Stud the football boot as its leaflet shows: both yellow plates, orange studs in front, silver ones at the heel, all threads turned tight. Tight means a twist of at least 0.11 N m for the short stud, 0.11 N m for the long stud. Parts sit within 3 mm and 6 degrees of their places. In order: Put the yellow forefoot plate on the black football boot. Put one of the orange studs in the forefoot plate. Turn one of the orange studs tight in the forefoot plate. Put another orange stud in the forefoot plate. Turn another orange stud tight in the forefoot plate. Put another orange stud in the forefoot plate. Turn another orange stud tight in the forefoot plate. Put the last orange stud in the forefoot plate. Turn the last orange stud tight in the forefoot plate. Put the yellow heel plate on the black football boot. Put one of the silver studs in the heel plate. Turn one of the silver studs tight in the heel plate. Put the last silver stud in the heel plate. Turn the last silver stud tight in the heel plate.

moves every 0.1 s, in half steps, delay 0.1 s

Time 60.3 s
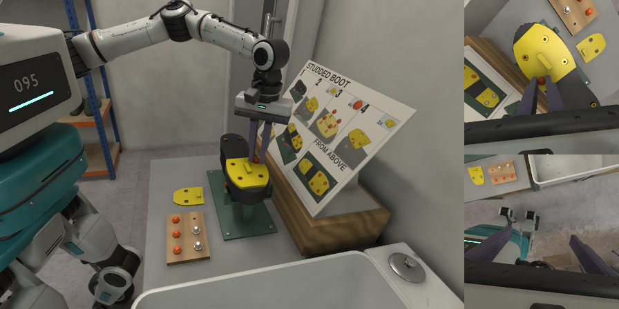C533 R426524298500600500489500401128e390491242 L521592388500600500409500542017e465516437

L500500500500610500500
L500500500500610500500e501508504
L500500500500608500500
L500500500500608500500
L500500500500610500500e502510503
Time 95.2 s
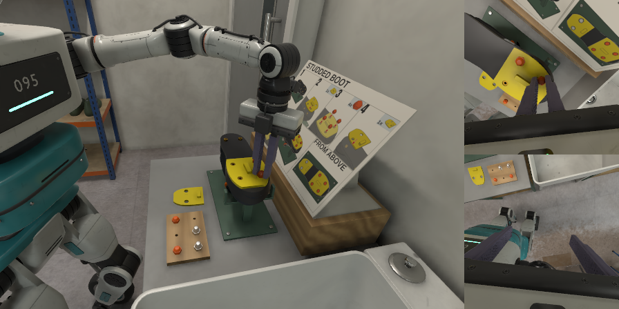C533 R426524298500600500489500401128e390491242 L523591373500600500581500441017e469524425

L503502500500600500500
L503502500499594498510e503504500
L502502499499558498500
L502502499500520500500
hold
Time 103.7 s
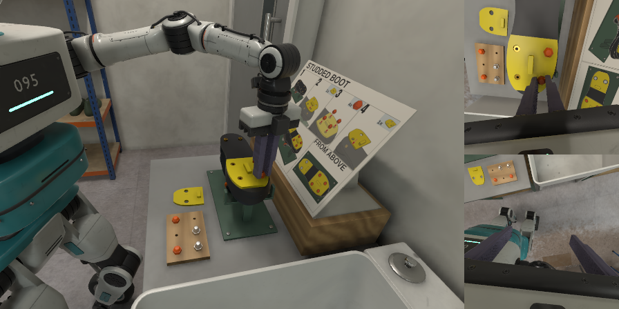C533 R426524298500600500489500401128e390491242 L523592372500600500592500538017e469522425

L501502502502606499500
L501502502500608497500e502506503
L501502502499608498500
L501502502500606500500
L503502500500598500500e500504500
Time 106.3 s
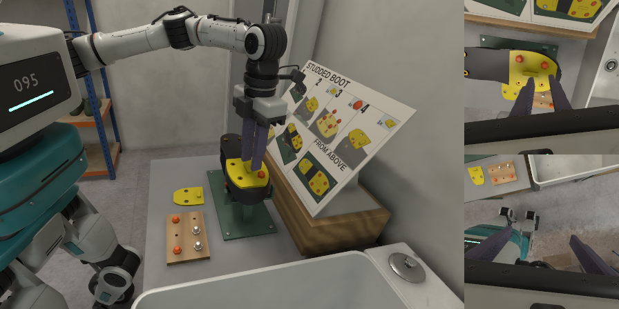C533 R426524298500600500489500401128e390491242 L513583371501600500553499415032e468520430

L389502486500418503500e478462538
L392516486500408503500e480466527
L399532489500402503500e484474516
L404550490500400503500e490482507
L414568490500400503500e498492497
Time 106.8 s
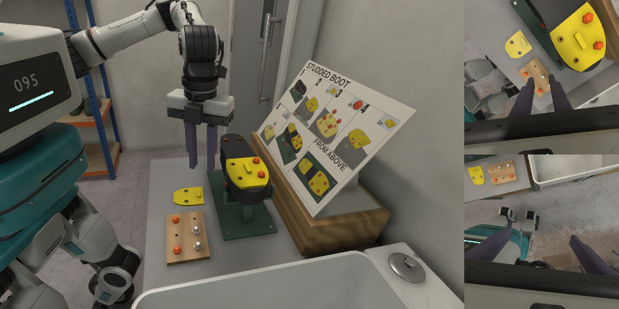C533 R426524298500600500489500401128e390491242 L484587368501600500598499483032e462510439

L429586490500398503500e507504485
L450600492498406504500e513514476
L469604495498424501500
L483592497498446501500
L492572499498470501500
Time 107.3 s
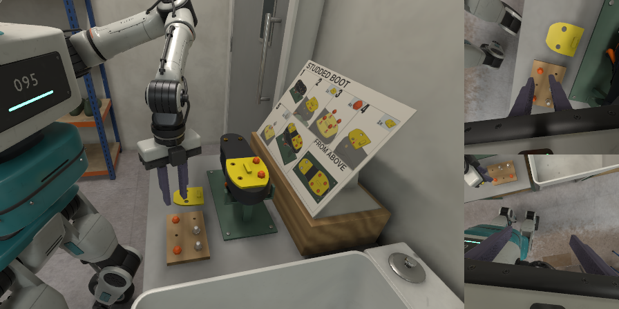C533 R426524298500600500489500401128e390491242 L469613366500600500579499561032e464512434

L498544501500488500500
L500518500
hold
hold
L501516502
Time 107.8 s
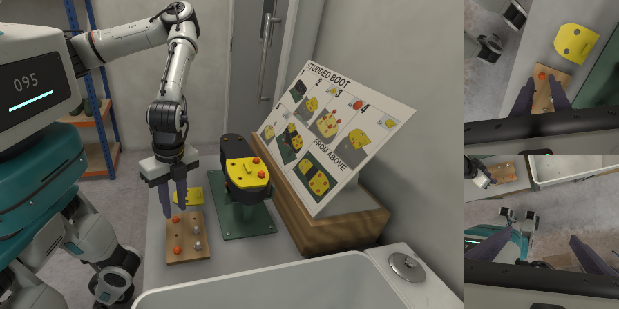C533 R426524298500600500489500401128e390491242 L469621366500600500573500569032e466517432

L501532502
L501530502e505512494
L501522502e503508498
L500518500e503510498
L500514500e502506496
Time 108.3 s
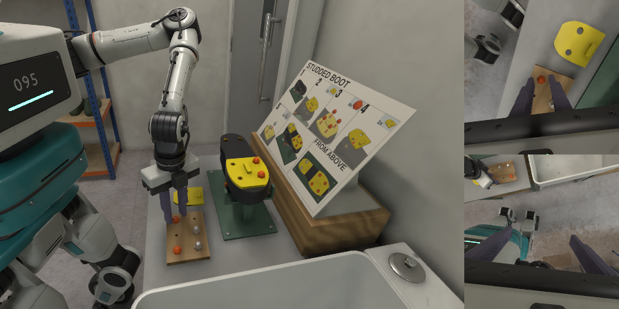C533 R426524298500600500489500401128e390491242 L469628367500600500573500568032e468520430

Le500500497
L500502500
hold
L500500500498500501468
hold
hold
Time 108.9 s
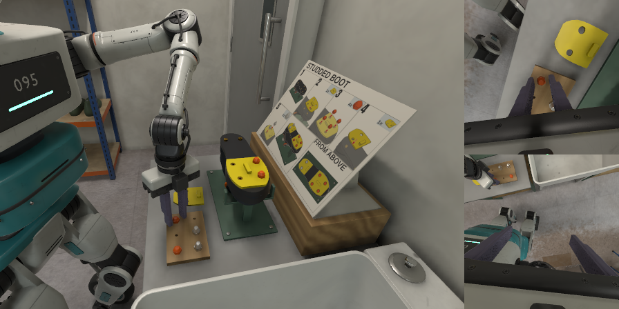C533 R426524298500600500489500401128e390491242 L469629367500600499573501568032e468521430

hold
hold
hold
hold
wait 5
L500482500
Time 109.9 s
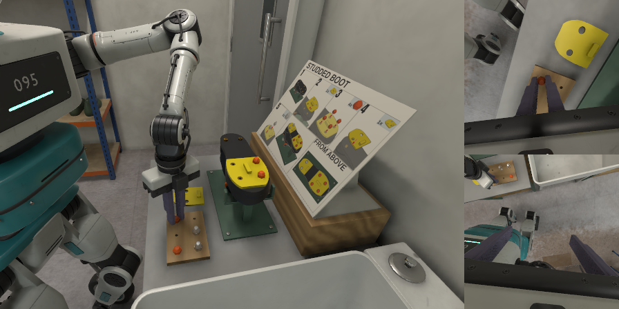C533 R426524298500600500489500401128e390491242 L469629367500600499573501568017e468521430

L500462500
L503440500500496500500
L508426501500490500500e483458514
L514422502500468500500
L521424502500440500500
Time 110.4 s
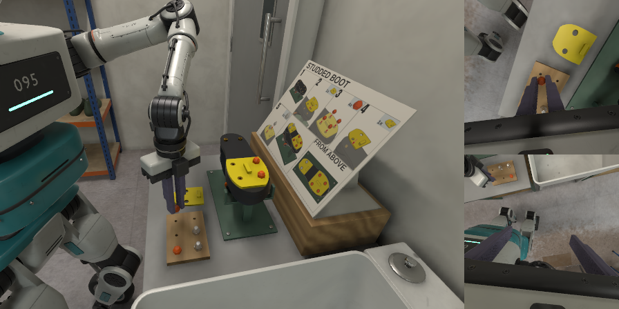C533 R426524298500600500489500401128e390491242 L470616367500600499570501571017e465514434

L528426502501418502500e479458505
L536430502501404502500e477456499
L542434504500398500500e479460498
L551438506500396500500e481464494
L558444505500396500500e483470487
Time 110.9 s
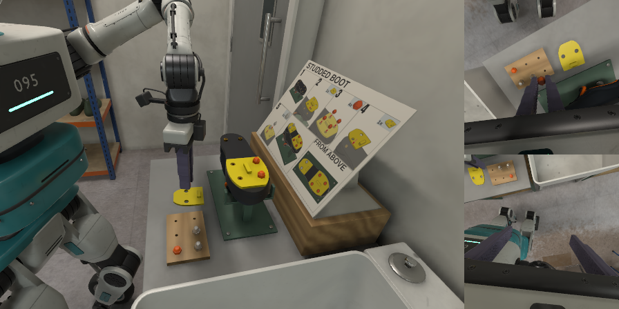C533 R426524298500600500489500401128e390491242 L479596367500600500498500600017e459502436

L561452503500396500500e487476482
L565458505500396500500e494482477
L571464506500398500500e504500482
L576472507499406498500e513514481
L573484506499418498500e519526482
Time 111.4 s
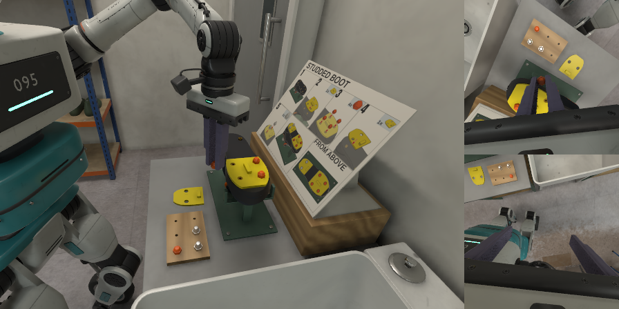C533 R426524298500600500489500401128e390491242 L496583369500600500414500552017e457498431

L558500505500446500500e518528484
L538514502500472500500
L520512500
L506504501500498497500
hold
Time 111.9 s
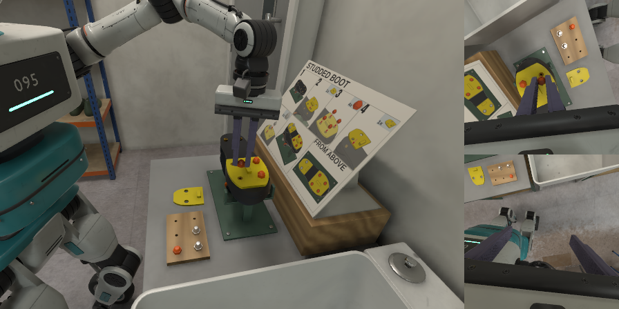C533 R426524298500600500489500401128e390491242 L510583370499600499400499509017e461503426

hold
L500516497500494500500
L500532497500488500500
L500534497500490500500
L502526499
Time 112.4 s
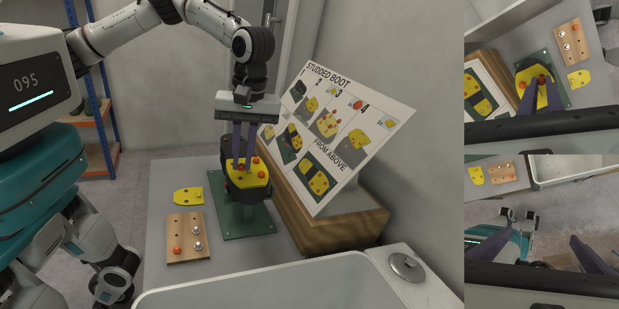C533 R426524298500600500489500401128e390491242 L510586370500600500400500504017e462504426

L500520500
L500516500
hold
hold
hold
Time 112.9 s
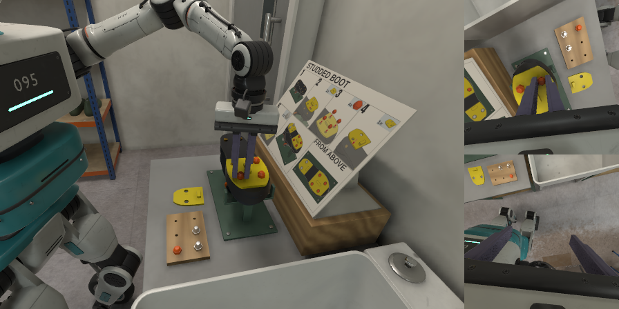C533 R426524298500600500489500401128e390491242 L510591369500600500400500503017e463506426

L500502500500546500500
L500502500500592500500e506514508
L500502500500606500500
L500502500500608500500e507518510
L500502500500610500500
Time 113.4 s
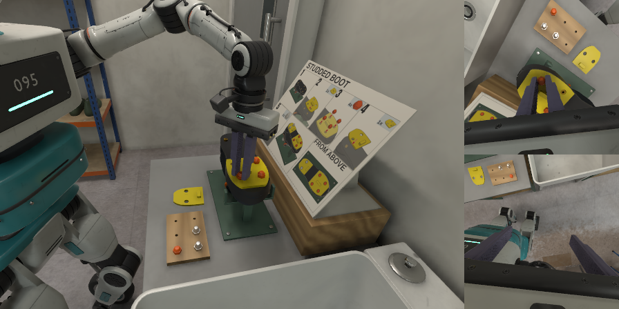C533 R426524298500600500489500401128e390491242 L510591369500600500422500563017e464509428

L500502500500610500500e506516508
L500502500500608500500
L500502500500608500500
L500502500500608500500e503514505
L500502500500608500500
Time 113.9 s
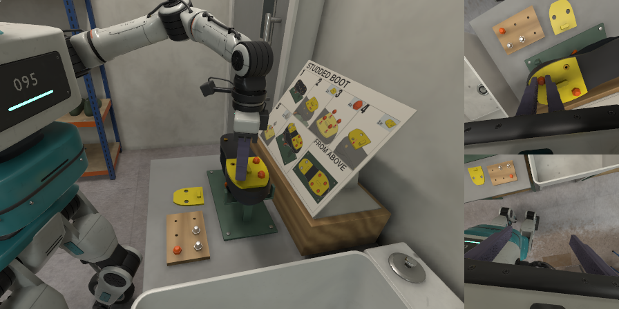C533 R426524298500600500489500401128e390491242 L510591369500600500515500599017e466514430

L500502500500608500500
L500502500499606498500e505512504
L500504500499606498500
L501504502500608500500
L501504502500608500500e504512502
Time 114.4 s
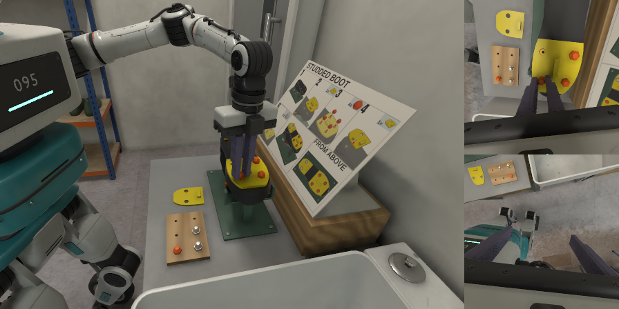C533 R426524298500600500489500401128e390491242 L510591369500600499593500537017e467518431

L500504500500608500500
L500504500502608499500
L501504502499608498500e502510503
L501504502499608498500
L501504502502608499500
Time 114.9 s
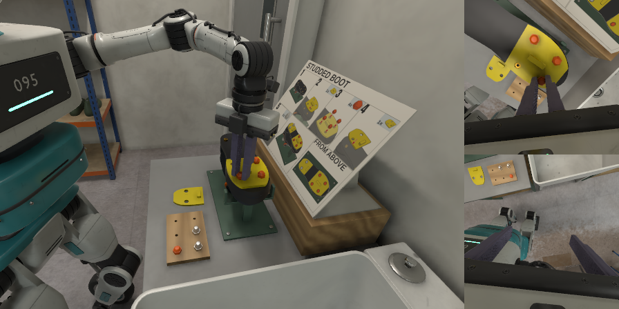C533 R426524298500600500489500401128e390491242 L510591369500600499579500438017e468521432

L501504502502608499500e503508500
L501504502500600500510
L501504502500562500500
hold
L501504502500502500500
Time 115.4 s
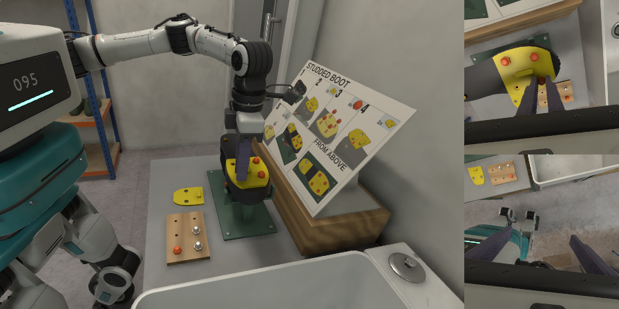C533 R426524298500600500489500401128e390491242 L510591369500600500511500401017e468524432

hold
hold
L499496498500496500500
L499486498500486500500
L500478500500470500500
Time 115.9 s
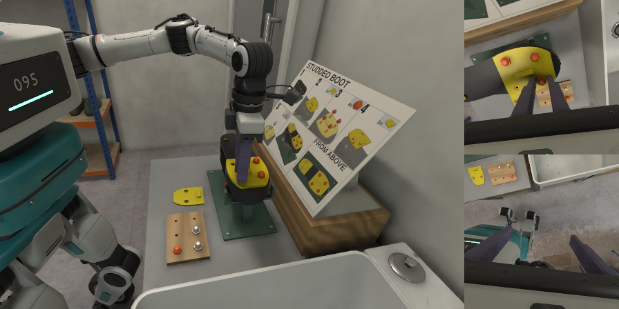C533 R426524298500600500489500401128e390491242 L510591369500600500513500401027e468524432

L500484500500434500500e496482498
L502494499500402500500e495482496
L500498500500390500500
L500500500500386500500
L500500500500386500500e498486497
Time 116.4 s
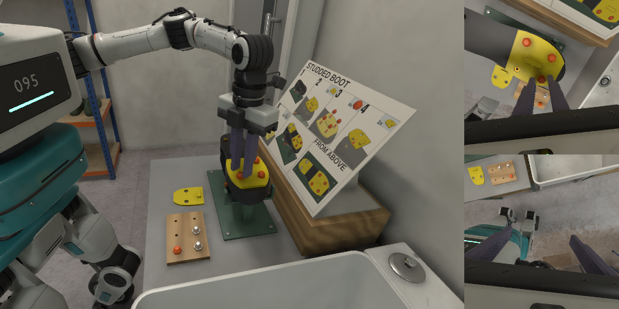C533 R426524298500600500489500401128e390491242 L510588369500600500580499440027e467520432

L500500500500386500500
L500500500500386500500e497484495
L499500498498386501500
L500500500498386501500e497486495
L501500502500388503500
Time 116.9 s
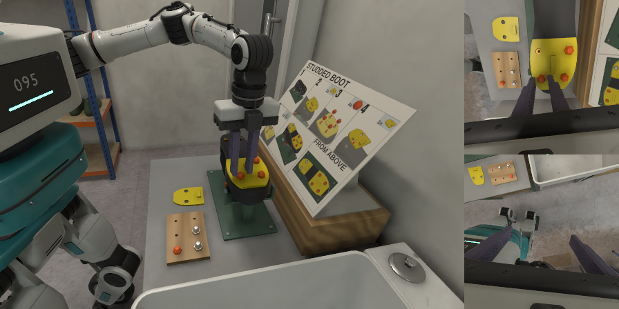C533 R426524298500600500489500401128e390491242 L510588369500600499590500544027e467517431

L500500500500388500500e495484493
L500500500500386500500
L500498500500386500500e495484493
L500500500498386501500
L499500498498386501500e494482492
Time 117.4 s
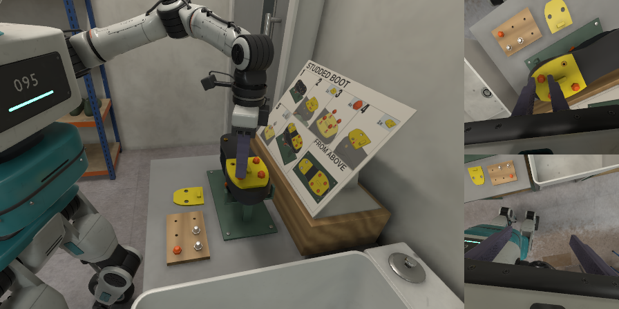C533 R426524298500600500489500401128e390491242 L510588369500600500502500600027e465513430

L500500500501386502500
L500500500500388500500e493480490
L500502500500392500500
L500510500498422501500
L500518500500456500473
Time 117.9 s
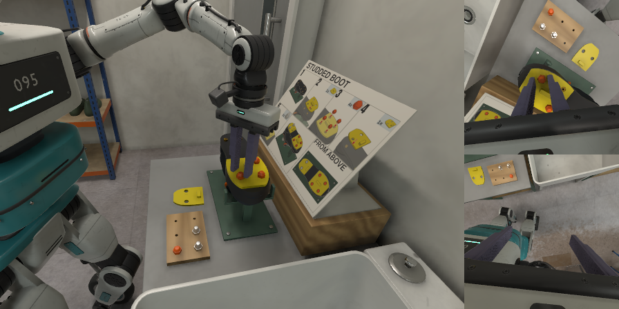C533 R426524298500600500489500401128e390491242 L510588369500600500415500552027e463508427

L498516501500480500500
hold
hold
hold
hold
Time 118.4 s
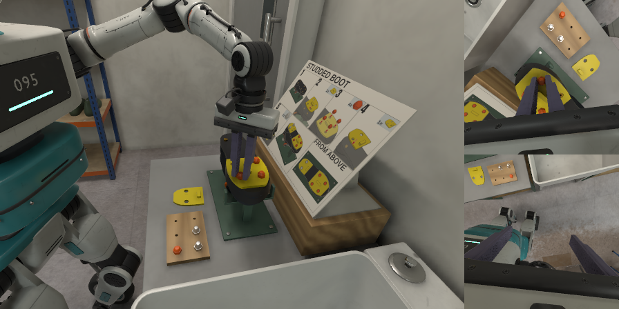C533 R426524298500600500489500401128e390491242 L510591369500600500408500540017e464508427

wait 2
L500500500500546500500e501502502
L500500500500594500500
L500500500500608500500
L500500500500608500500e505516507
L500500500500608500500
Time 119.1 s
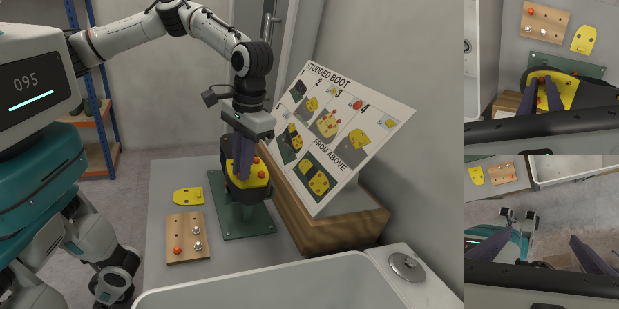C533 R426524298500600500489500401128e390491242 L510591369500600500453500588017e465511429

L500500500500610500500
L500500500500610500500e505514507
L500500500500608500500
L500500500500608500500e503512505
L500500500499610498500
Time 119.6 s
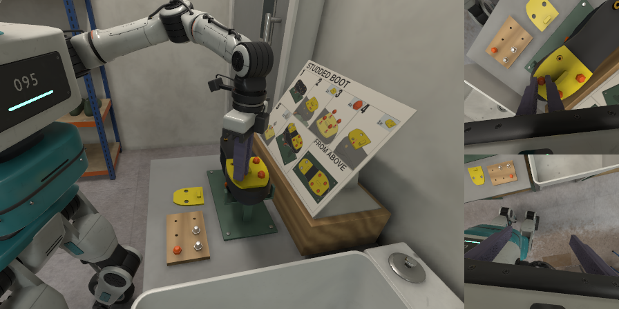C533 R426524298500600500489500401128e390491242 L510591369500600500553500585017e466516430

L500500500499610498500
L500500500500608500500e502512503
L500500500500608500500
L501500502500610500500e502512503
L501500502500610500500
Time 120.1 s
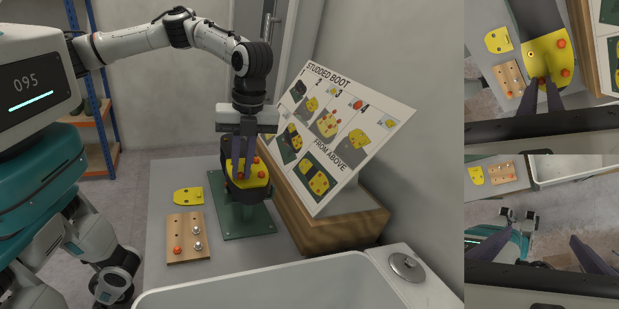C533 R426524298500600500489500401128e390491242 L510591369500600500600500496017e467519431

L501500502499608498500e502508503
L501500502499608498500
L501500502500610497500
L501500502500610497500e503506500
L501500502500602500510
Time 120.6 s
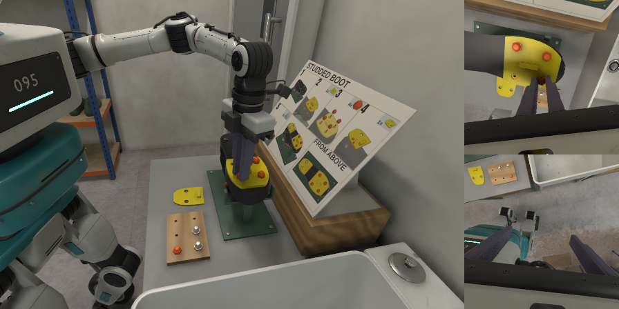C533 R426524298500600500489500401128e390491242 L510591369500600500545500411017e468523432

L501500502500562500500
hold
hold
L499498498
L499490498500488500500
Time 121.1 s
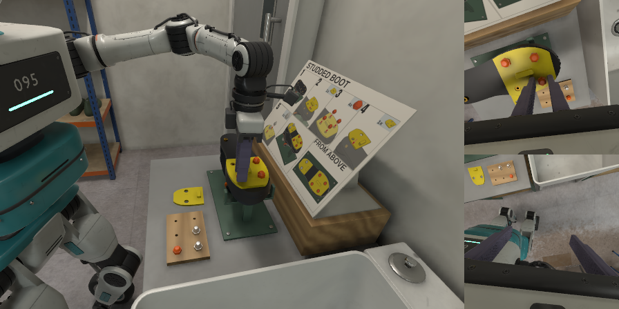C533 R426524298500600500489500401128e390491242 L510591370500600500509500400027e468524432

L499480498500468500500
L500484500500434500500e496482498
L502494499500402500500e494482499
L500500500500388500500
L500500500500386500500
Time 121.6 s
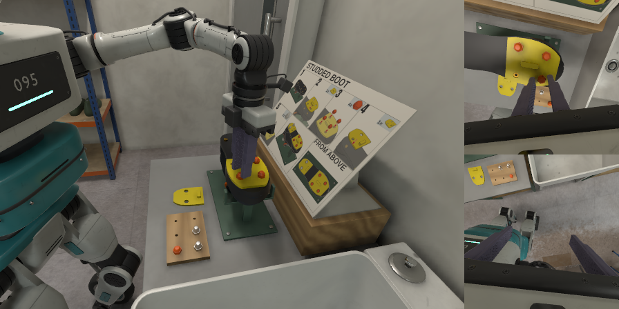C533 R426524298500600500489500401128e390491242 L510588370500600500563500423027e468521432

L500502500500388500500e497486495
L499502498498388501500
L500498500498386501500
L501500502501386502500e495484496
L500500500501386502500
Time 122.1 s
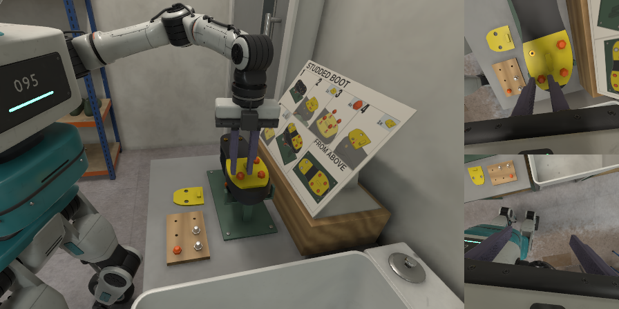C533 R426524298500600500489500401128e390491242 L510588370500600499598500521027e467518432

L499500498500386500500e497484492
L500500500500386500500
L500500500498386501500e495484496
L500500500498386501500
L500500500500388500500e494482492
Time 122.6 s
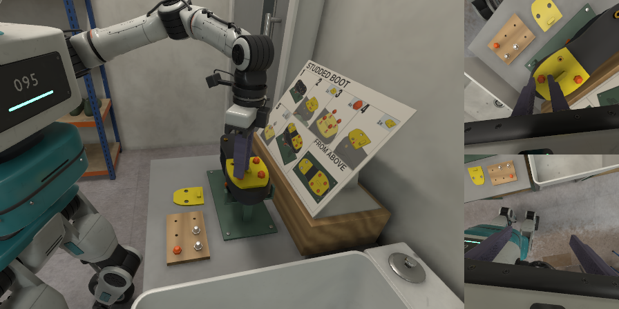C533 R426524298500600500489500401128e390491242 L510588369500600499526501597027e465513430

L500500500500388500500
L499498498500386500500
L500500500498386501500e493480490
L500502500498392501500
L500510500500422500500
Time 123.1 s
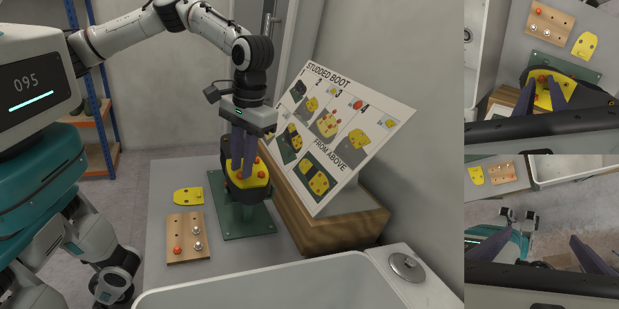C533 R426524298500600500489500401128e390491242 L510589369500600500426500568027e464509428

L500518500500456500473
L500514500500480500500
hold
hold
hold
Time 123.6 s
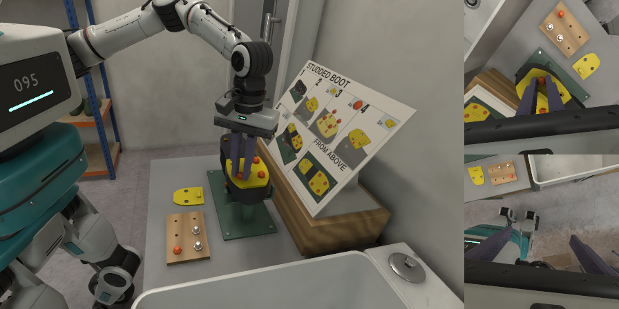C533 R426524298500600500489500401128e390491242 L510591369500600500409500542018e464508427

hold
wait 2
L500500500500546500500e502504503
L500500500500592500500
L500500500500608500500e507518510
L500500500500608500500
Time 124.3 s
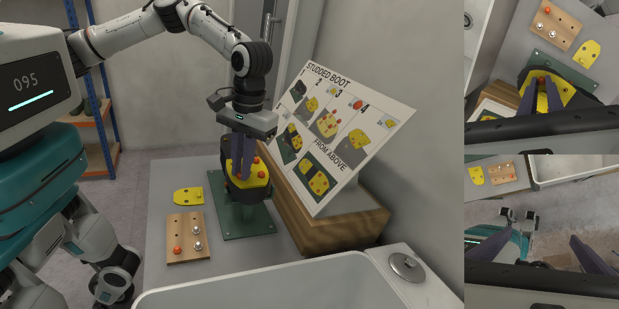C533 R426524298500600500489500401128e390491242 L510591369500600500429500571017e464510428

L500500500500608500500e505516507
L500500500500608500500
L500500500500608500500
L500500500500608500500e505514504
L500500500500608500500
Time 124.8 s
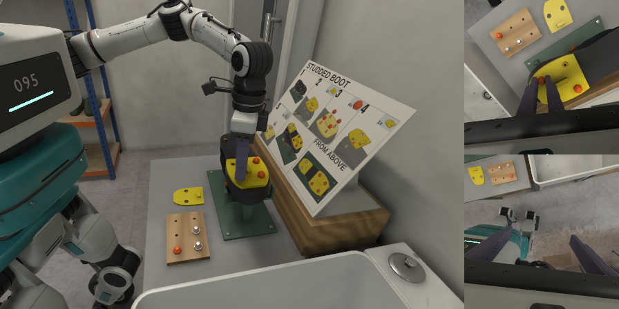C533 R426524298500600500489500401128e390491242 L510591369500600500526500597017e466515430

L500500500500610500500e503512505
L500500500500610500500
L500500500499608498500e503512505
L500500500499608498500
L500500500500608500500e501510504
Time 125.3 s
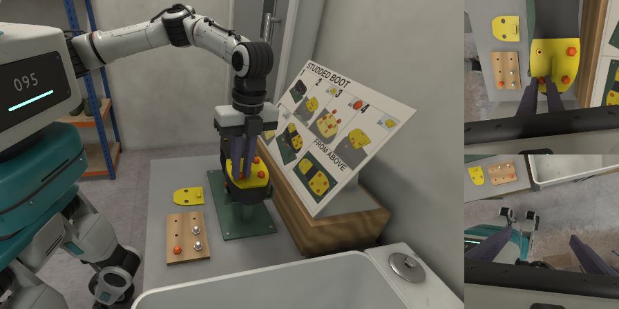C533 R426524298500600500489500401128e390491242 L510591369500600500597500526017e467518431

L501500502500608500500
L501500502499608498500
L501500502499608498500e502508503
L501500502500608497500
L500500500500608497500
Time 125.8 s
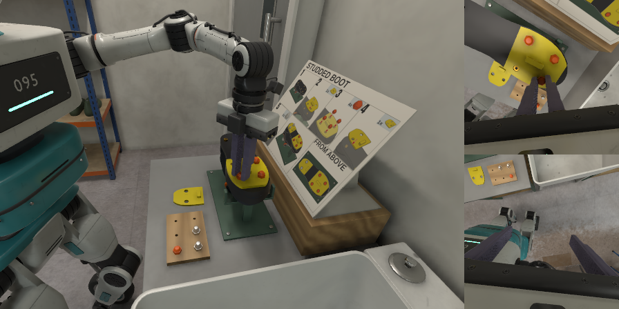C533 R426524298500600500489500401128e390491242 L510591369499600499571500429017e468522432

L501500502500602500510e501508502
L501500502500562500500
L501500502500520500500
hold
L499500498500498500500
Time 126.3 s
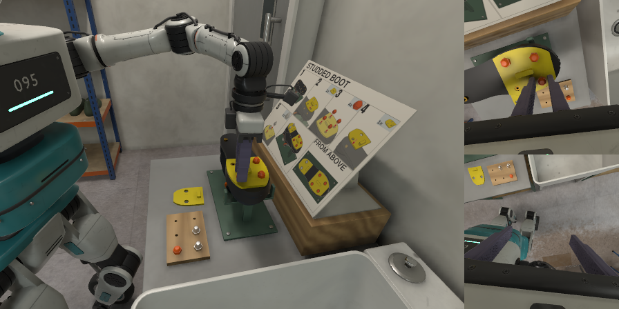C533 R426524298500600500489500401128e390491242 L510591370500600500509500400027e468524432

L499490498500486500500
L500482500500468500500
L500486500500434500500
L500496500500402500500e498484497
L500500500500390500500
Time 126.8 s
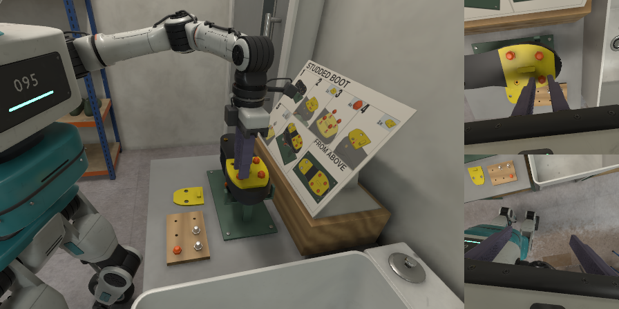C533 R426524298500600500489500401128e390491242 L510589370500600499536499407027e468522432

L500498500500388500500
L500500500500386500500e497486495
L500500500500386500500
L499500498501386502500e495486496
L500500500500386503500
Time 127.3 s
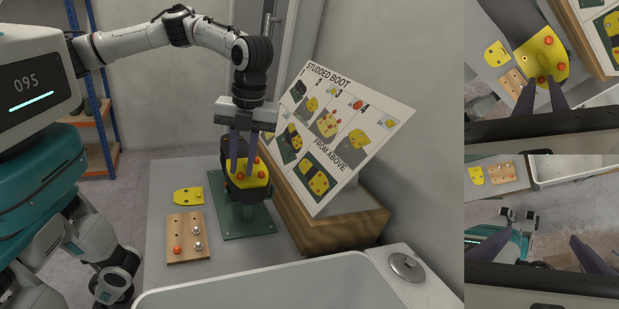C533 R426524298500600500489500401128e390491242 L510588370501600500599499488027e467518432

L502500499498386501500e497486495
L500500500500386500500
L499498498500388500500e495484493
L500500500500388500500
L501500502500386500500e495482493
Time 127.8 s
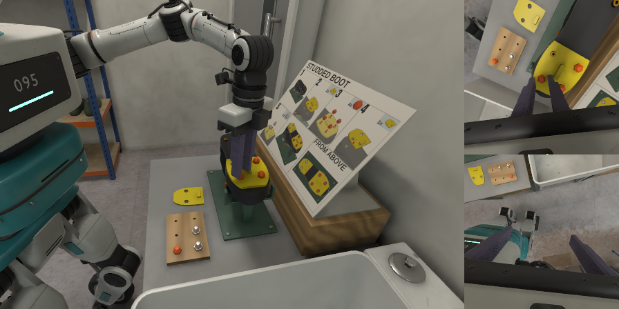C533 R426524298500600500489500401128e390491242 L510589369500600500556500583027e466514430

L500500500498386501500
L500500500498386501500e494482492
L500502500501386502500
L500498500500386500500
L500500500500392500500e493482493
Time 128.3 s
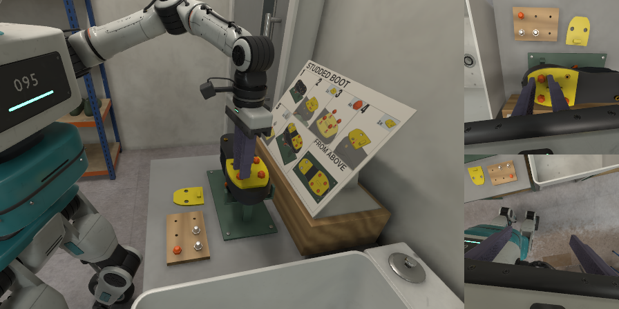C533 R426524298500600500489500401128e390491242 L510589369500600500451500587027e464510428

L498510501498422501500
L499518498500456500473
L500516500500480500500
hold
hold
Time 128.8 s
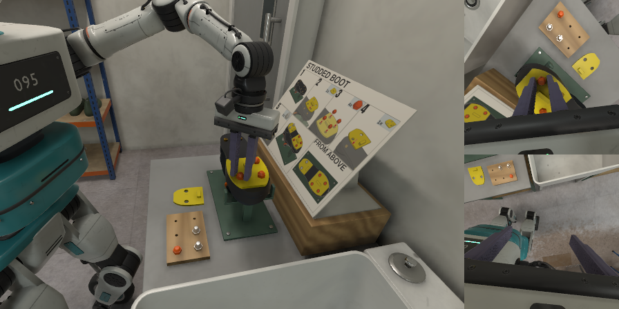C533 R426524298500600500489500401128e390491242 L510591369500600500409500542018e464508427

hold
hold
L501500502500548500500e501504502
L501500502500594500500
L501500502500606500500
L501500502499608498500e507516510
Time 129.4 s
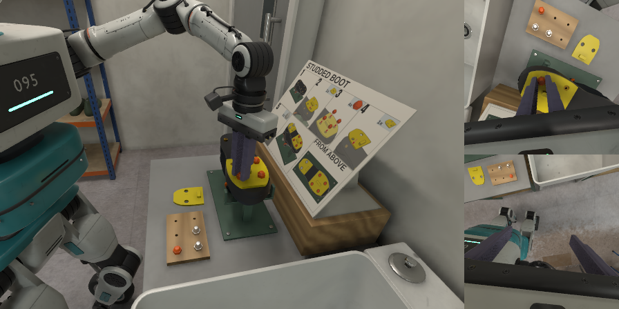C533 R426524298500600500489500401128e390491242 L510591369500600500437500578017e464510428

L503500500499608498500
L503502500500608500500
L503502500502608499500e503514505
L503502500500608497500
L503502500499608498500e503512508
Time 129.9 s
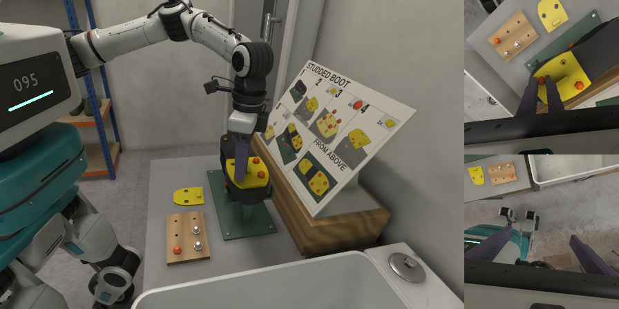C533 R426524298500600500489500401128e390491242 L510591369500600500535500594017e466515430

L503502500500610500500
L503502500500610500500
L502502499499608498500e502510503
L502502499499608498500
L502502499499608498500
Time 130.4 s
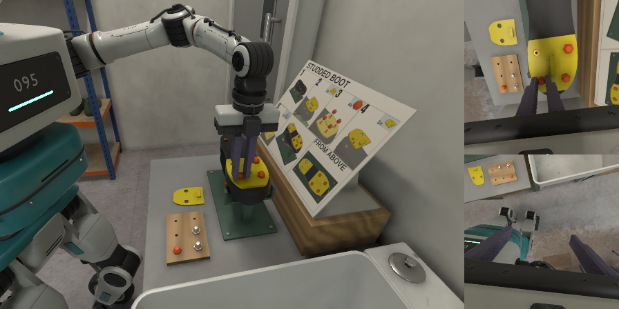C533 R426524298500600500489500401128e390491242 L510591369499600500599501516017e467518431

L500502500499608498500e503512505
L500502500499608498500
L500502500499610498500e502508503
L500502500499610498500
L500502500499608498500
